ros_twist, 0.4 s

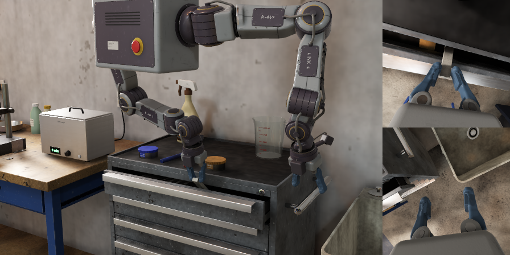R 160 -468 188, 34 0 -94, 1 -100 0, 64. L 148 -69 120, 23 6 -97, 23 -97 0, 18. Base. Camera -891 -1062 603, 70 68 -22, 70 -71 0

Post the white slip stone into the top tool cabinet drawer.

right_twist: {linear: {x: 0.000, y: 0.000, z: 0.000}, angular: {x: 0.00, y: 0.00, z: 0.00}}
right_gripper: {position: 0.064}
left_twist: {linear: {x: 0.045, y: 0.017, z: -0.064}, angular: {x: 0.05, y: -0.16, z: 0.00}}
left_gripper: {position: 0.000}
cmd_vel: {linear: {x: 0.000, y: 0.000}, angular: {z: 0.000}}
